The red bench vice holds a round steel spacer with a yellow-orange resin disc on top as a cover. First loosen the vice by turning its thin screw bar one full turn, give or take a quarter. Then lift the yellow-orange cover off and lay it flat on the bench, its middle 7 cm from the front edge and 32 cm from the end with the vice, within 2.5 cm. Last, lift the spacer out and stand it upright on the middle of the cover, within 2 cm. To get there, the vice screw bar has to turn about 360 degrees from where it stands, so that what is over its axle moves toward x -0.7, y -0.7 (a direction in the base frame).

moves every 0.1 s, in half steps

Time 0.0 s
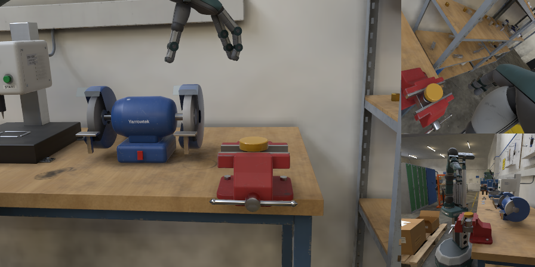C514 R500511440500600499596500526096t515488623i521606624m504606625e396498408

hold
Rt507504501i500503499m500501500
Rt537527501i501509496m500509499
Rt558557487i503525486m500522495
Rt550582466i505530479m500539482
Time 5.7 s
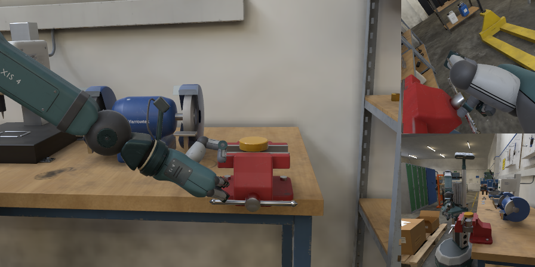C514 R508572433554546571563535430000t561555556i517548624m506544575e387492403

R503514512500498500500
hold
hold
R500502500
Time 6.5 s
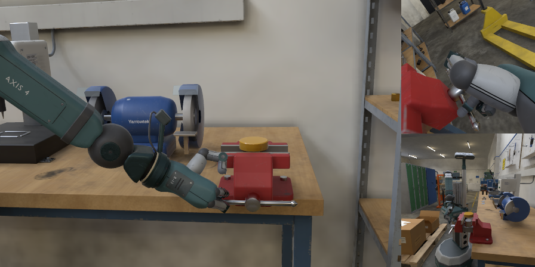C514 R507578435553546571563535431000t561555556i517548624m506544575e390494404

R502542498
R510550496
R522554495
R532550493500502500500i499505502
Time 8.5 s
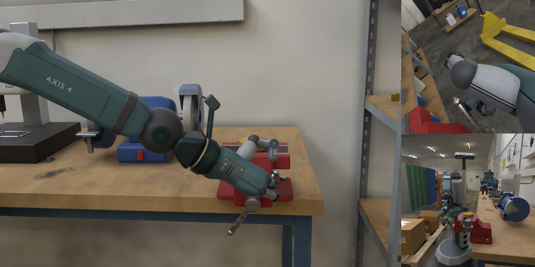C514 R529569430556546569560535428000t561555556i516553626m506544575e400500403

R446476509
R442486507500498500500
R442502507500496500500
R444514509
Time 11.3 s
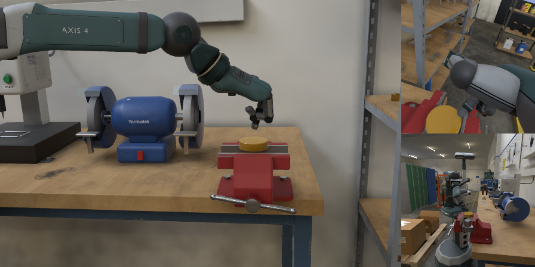C514 R524547450511590542596500473000t561555556i517548625m506544575e404504410

R498498502
hold
R500500500500500500500
Rt504500508i499509502
Rt510489532i497528504
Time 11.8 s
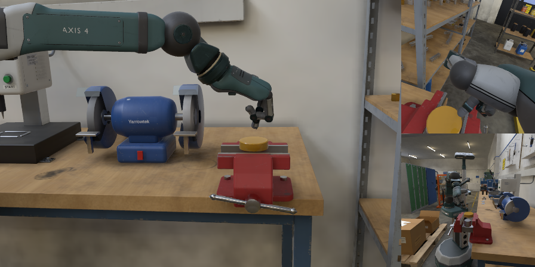C514 R524546450512590542596500474000t561555556i517548625m506544575e404504410

Rt500468555i498546502
Rt467444558i499547498
Rt445444536i500535495
hold
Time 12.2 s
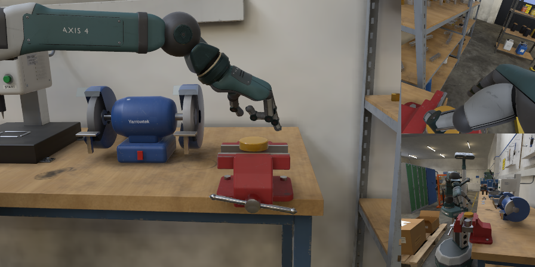C514 R524546450512590542596500474052t541504624i515597626m506544575e404504410

Rt476484499
Rt492495499
hold
hold
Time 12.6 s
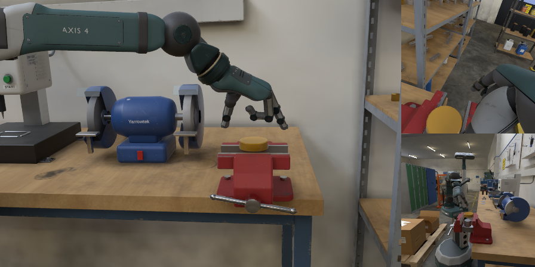C514 R524546450512590542596500474072t516488623i515606624m506544575e404504410

R500518510t499509502i500494502
R501538520502498500500t499511501i500489501
R501546522t499507501i500488502
R501542518t500504500i500496500
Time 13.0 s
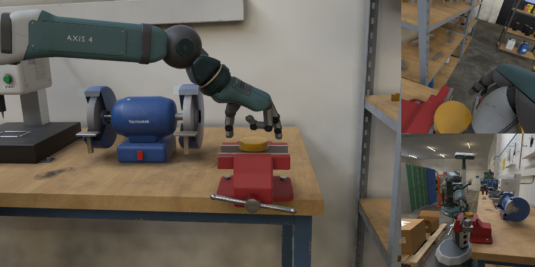C514 R524553454511590543597500474057t515498625i515595626m506544575e405505411

R501538512500498500500t500501500
R500532510t500507501i500494501m500500498
R500518506t500502500i500498500m500500499
Rt500506501i500493501m500500499
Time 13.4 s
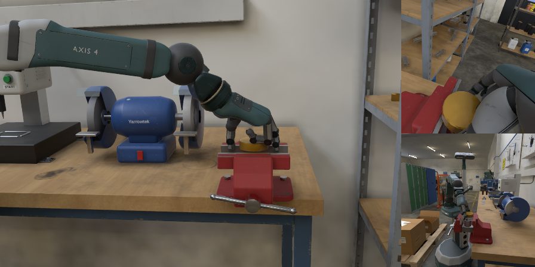C514 R525559456511590543597500475052t515501625i515592626m506544574e406506412

Rt500499499i500502499m500500501
Rt500505500i500495500m500500499
Rt500496499i500504499m500500501
Rt500500499i500501500
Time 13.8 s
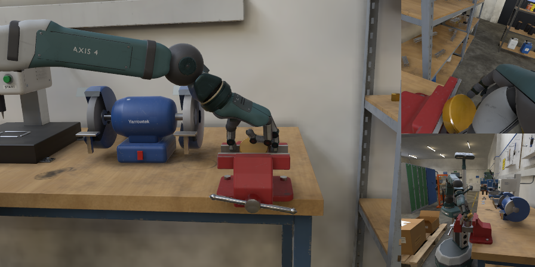C514 R525560456511590543597500475047t515504625i515589626m506544573e406506412

Rt500510499i500491499
Ri500490500
Rt500512500i500490499
Rt500502500i500498500
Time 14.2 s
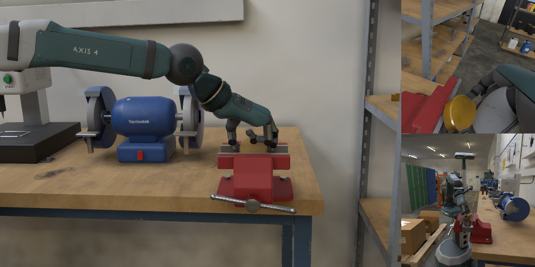C514 R525560456511590543597500475037t515511624i515583625m506544575e406506412

Rt500508500i501491500m500500498
Rt501515499i502484499m500500497
Rt501518498i501482498m500500497
Rt502520497i502481497m500500497
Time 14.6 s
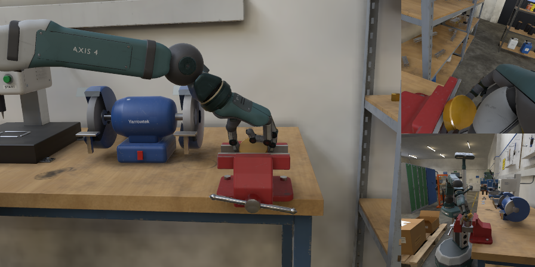C514 R525559456511590543597500475035t515513624i515581626m506544572e406506412

Rt502520497i501481497m500500497
R500498500m500500497
R500482500m500500497
R500460500
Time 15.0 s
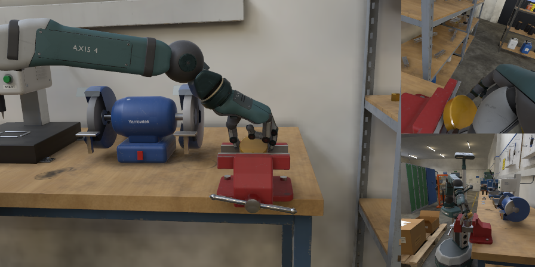C514 R525557456511590543597500475034t515513624i515581625m506544568e406506412

R500442498m500500497
R500438498
R500456500m500500497
R498482500
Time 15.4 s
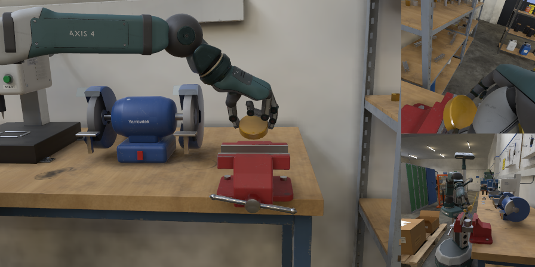C514 R525547456511590543597500475034t515513624i514581625m506544565e405506412

hold
R500498500m500501498
hold
hold
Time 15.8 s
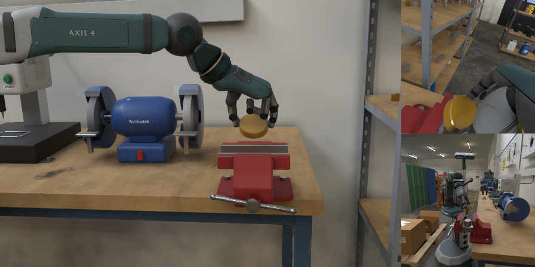C514 R525546456511590543597500475035t515513624i514581625m506545562e405506412

R486500511496492498500
R471498527488480497500
R458496538482472495500
R454498542480470497500
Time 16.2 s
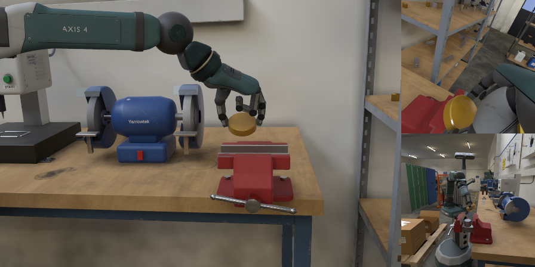C514 R518546461507593535599496491035t515513624i514581625m506545562e402504413

R454498544480468497500
R454500544480468495500
R452498544480468495500
R452498544482468495500
